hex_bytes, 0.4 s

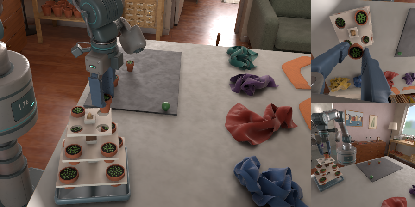R -105 530 795, 2 100 7, 37 -7 93, 38. Base. Camera 1679, 3 57 82, 100 -5 0

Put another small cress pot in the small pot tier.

77F69188A80680083FB43800800800
